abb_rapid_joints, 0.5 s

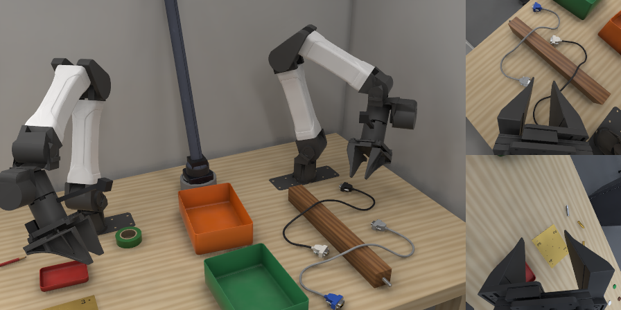R joints -34 -23 137 46 61 79, 314 -327 111, 52 23 -82, 83 -36 42, 75. L joints -42 -19 135 62 48 80, 291 313 128, 47 -47 -75, -82 -56 -16, 34. Camera 1200 -385 759, -82 34 -46, 39 92 -2
T_ROB_R: MoveAbsJ [-34.1,-23.1,136.9,46.2,61.2,78.7], vmax, fine, tool0;
T_ROB_R: g_MoveTo 75.0;
T_ROB_L: MoveAbsJ [-42.1,-18.9,135.0,61.5,48.3,79.7], vmax, fine, tool0;
T_ROB_L: g_MoveTo 34.0;

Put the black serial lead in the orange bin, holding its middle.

T_ROB_L: MoveAbsJ [-32.3,-29.4,139.0,64.7,55.9,75.2], vmax, fine, tool0;
